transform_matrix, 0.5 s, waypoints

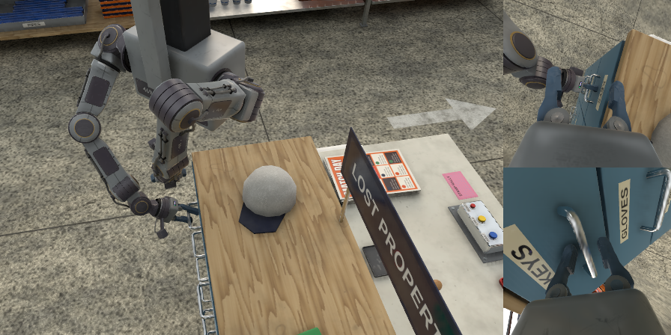R 154 87 827, -60 59 -54, 39 -37 -84, 30. L 181 48 1025, -38 -46 -80, -77 64 -1, 72. Base. Camera 745 740 1985, -56 -39 -73, -58 82 0
right matrix: 0.699 0.393 -0.597 0.154 0.715 -0.375 0.590 0.087 0.009 -0.840 -0.543 0.827; gripper: 0.030
left matrix: -0.516 -0.768 -0.380 0.181 -0.613 0.641 -0.463 0.048 0.599 -0.006 -0.801 1.025; gripper: 0.072
base: 0.000 0.000 0.000

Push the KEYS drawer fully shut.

right matrix: 0.694 0.403 -0.597 0.148 0.720 -0.374 0.585 0.091 0.012 -0.835 -0.550 0.828; gripper: 0.032
left matrix: -0.516 -0.761 -0.394 0.177 -0.609 0.649 -0.455 0.052 0.602 0.005 -0.799 1.024
base: 0.000 0.000 0.001
